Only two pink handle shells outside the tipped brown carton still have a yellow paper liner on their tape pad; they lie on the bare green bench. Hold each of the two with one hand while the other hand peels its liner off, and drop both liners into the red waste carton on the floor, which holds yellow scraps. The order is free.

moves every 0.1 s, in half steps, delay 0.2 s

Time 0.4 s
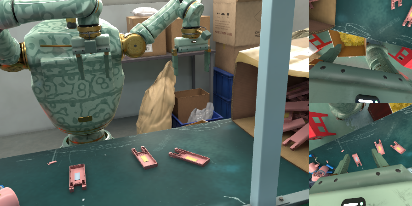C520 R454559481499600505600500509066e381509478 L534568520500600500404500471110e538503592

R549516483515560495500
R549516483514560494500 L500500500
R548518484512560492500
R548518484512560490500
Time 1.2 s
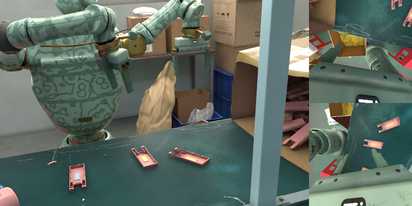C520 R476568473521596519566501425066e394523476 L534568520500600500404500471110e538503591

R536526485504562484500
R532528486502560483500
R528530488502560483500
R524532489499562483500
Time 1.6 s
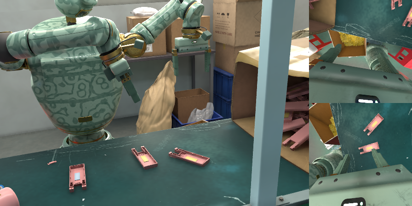C520 R485573470538592509524500403066e393530473 L534568520500600500404500471110e538503591

R519534491498560485500
R514538494497560483500
R508542497495562485500e504522498
R503544500494562486500
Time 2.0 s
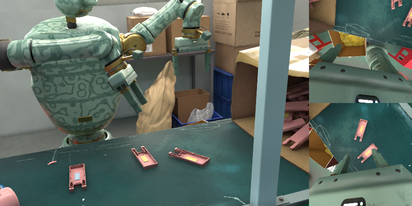C520 R490581467548587489478500402066e391535471 L534568520500600500404500471110e538503591

R499546501491562486500
R492550506491562486500
R485554508490562488500
R479558513488562489500e552502529
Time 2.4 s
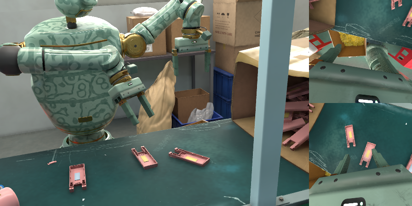C520 R490592467546580462436499423066e394539472 L534568520500600500404500471110e538503591

R472560518487560491500e561496538
R475546515488544495500
R486522506496522499500
hold
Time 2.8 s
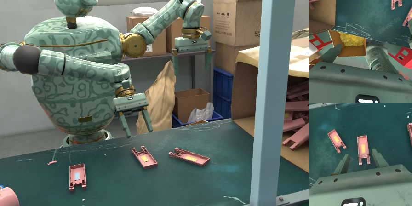C520 R485605470529573438409500458066e404540478 L534568520500600500404500471110e538503591

R499500501 L499498501
hold
hold
R499502501500500500497
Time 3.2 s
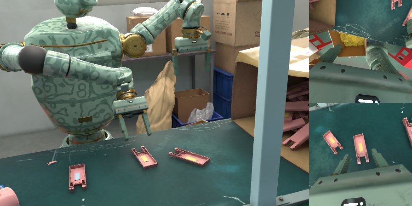C520 R484607471526572436407500463066e407541480 L534568520500600500404500471110e538503592

R497526506500500500497
R499550510500498500500
R499550507
R499540504
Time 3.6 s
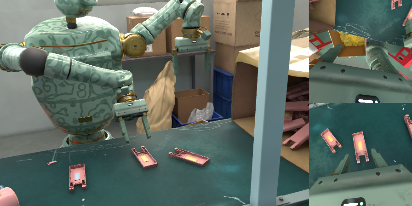C520 R484611471526572436407500463063e408542480 L534568520500600500404500471110e538503592

R500526503
R499514501
hold
hold
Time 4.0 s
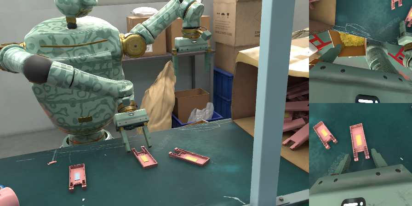C520 R484619472526572436407500462063e409549481 L534568520500600500404500471110e538503592

hold
R500498500
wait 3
R500496500500500500460
R499496499500500500460
R499498499500500500460
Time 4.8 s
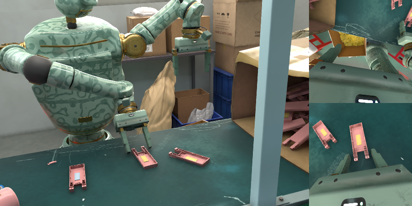C520 R484619472526572436407500462063e409549481 L534568520500600500404500471110e538503592

R500498500500500500490
R500498500500500500490
R499498501500500500490
hold
hold
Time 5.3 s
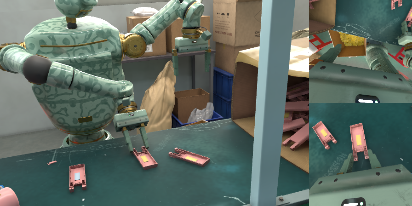C520 R484619472526572436407500462043e409549481 L534568520500600500404500471110e538503592

hold
R503484506500496500500 L499500501500500500460
R507468510500490500500 L499500501500500500460
R516466518500470500500 L499498501500500500460
R525472529499450499500 L497502497500502500475
R530478536499442499500 L485522484500508500500
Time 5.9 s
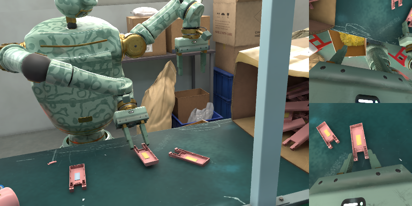C520 R485616473528572437409500459043e408547480 L534568520500600500404500471070e538503592

R533486541500438500500 L472542466500516500500
R533496544500438500500 L459554448500522500500
R531504546500438500500 L447560434499528501500
R530512544500440500500e481516491 L444562431499530501500
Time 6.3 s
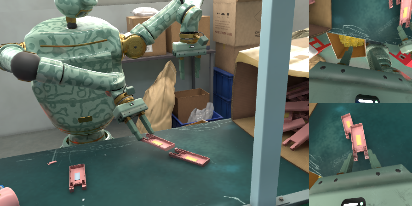C520 R491611481552572454434500425043e402545476 L531573516500600501403500477045e540504586

R527520542500442500500e488516495 L445566433497528500500
R519528532500456500500e496518499 L451576441497528500500
R512532522501472499500 L457588452499526501500
R506528514501486499500 L469594466497520503500e502546428
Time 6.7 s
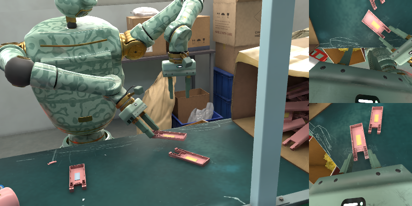C520 R498613490567572481474499403043e398549474 L520587501501600501400501498045e540504564

R503518506500496500500 L479596478497512503500e514564447
R502510504 L491582489e513558463
L496562496497502500500e509540478
L499534499
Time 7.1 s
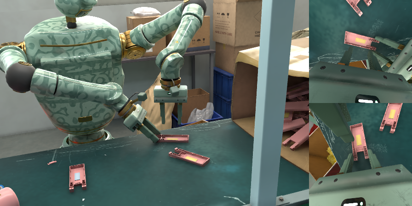C520 R499619493569572491487500401043e398553474 L513605493500600501401500512045e540514547

L500516500
hold
hold
hold
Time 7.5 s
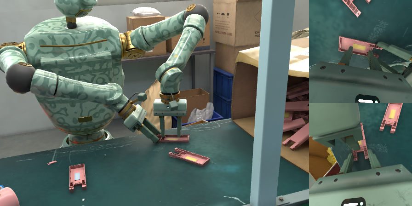C520 R499619494569571491487500401043e398553474 L512617492500600500401500514045e541520543

hold
L504496493500506500500
L507494484500510500500
L504502487
L501510496
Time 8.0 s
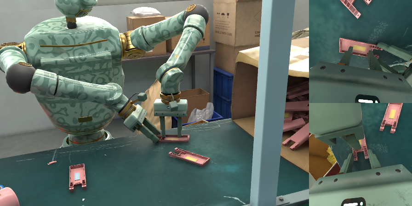C520 R499619494569571491487500401043e398553474 L513617491500600500401500516045e541520543

L500510500500502500500
L500508500
L500506500
L500504500
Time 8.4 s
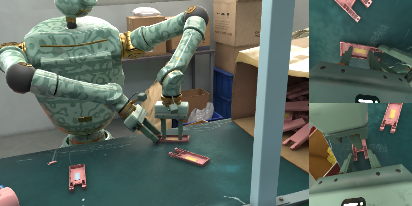C520 R499619494569571491487500401043e398553474 L513619489500600500402500519045e540521541

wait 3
L500502500
L499504501
L499508501
R500500500500500500500 L500500500
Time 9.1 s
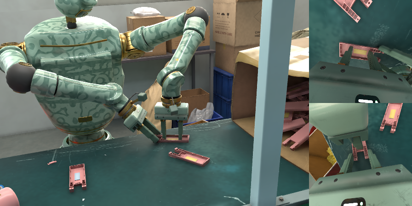C520 R499619494569572491487500401043e398553474 L513619489500600500402500519045e540522541

hold
hold
hold
hold
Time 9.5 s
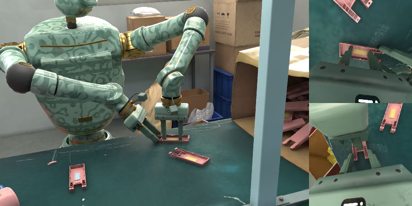C520 R499619494569572491487501401043e398553474 L513620489500600500402500519045e540522541

hold
L500500503500498500497
L499502504
L500504503499500501497
hold
L497502503500500500497
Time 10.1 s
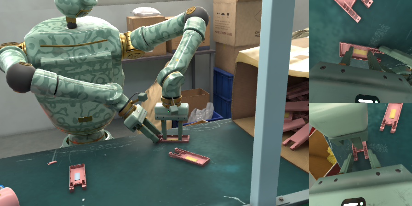C520 R499619494569572491487501401043e398553474 L513620489500600500402500518040e540522541

hold
L499502501501500501497
hold
L499502501501500501497
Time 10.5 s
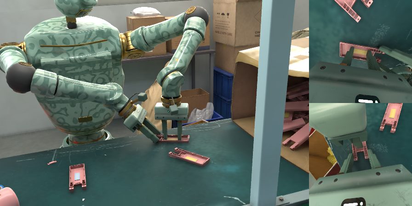C520 R499619494569572491487501401043e398553474 L513620489500600499402501518038e540522541

hold
hold
L499502501500500503500
L499502501500500506497
hold
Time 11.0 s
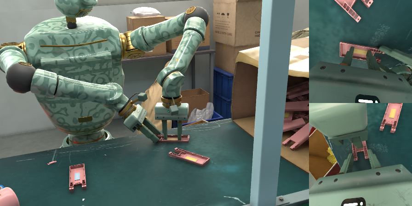C520 R499619494569572491487501401043e398553474 L513620489500600500402500518038e540522541

L499502501502500504500
L499502501502500504500
L499502501500500506500
L499502501500500506497
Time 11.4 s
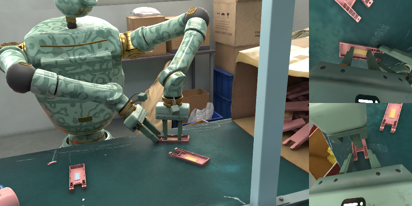C520 R499619494569572491487501401043e398553474 L513619489497600500402497518038e541523542

L497502503502500504497
hold
L494502503502500504497
hold
